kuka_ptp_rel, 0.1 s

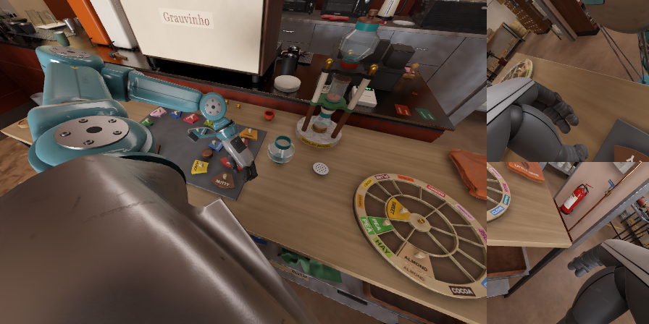R joints -6 49 49 139 56 -108 28, 327 -460 202, 0 0 -100, 94 -34 0, 96, tips 15 -12 123, 21 106 124, 4 106 125. L joints 82 96 -97 132 108 -48 -58, 290 296 87, 1 0 -100, -18 98 0, 25, tips 15 -27 124, 24 -67 125, 7 -67 125. Torso joints 314. Base. Head 52 52. Camera 113 59 523, 39 49 -78, 78 -62 0

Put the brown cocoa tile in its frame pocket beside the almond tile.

R: PTP_REL {A1 0.07, A2 0.07, A3 0.03, A4 0.00, A5 0.08, A6 -0.07, A7 0.04}
L: PTP_REL {A1 2.60, A2 4.05, A3 -2.23, A4 -2.66, A5 3.14, A6 -4.69, A7 -7.88}
